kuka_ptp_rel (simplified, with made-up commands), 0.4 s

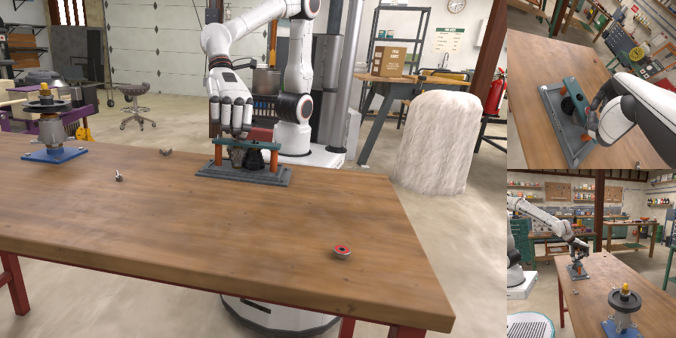R joints 17 -6 121 28 65 -109, 520 7 92, 6 2 -100, 64 77 5, 0, tips 24 55 150, 27 79 152, 9 61 105, -14 57 94, -31 55 84. Torso joints 357. Base. Camera 1264 429 334, -84 -41 -35, -46 89 5

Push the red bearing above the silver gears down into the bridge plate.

PTP_REL {A1 -0.40, A2 -1.36, A3 -2.32, A4 -2.95, A5 2.84, A6 2.68}
GRIP(23.9)
SET_thumb({thumb_x 0.2, thumb_y -9.6, thumb_z 2.6})
SET_index({index_x -1.1, index_y 8.9, index_z 2.0})
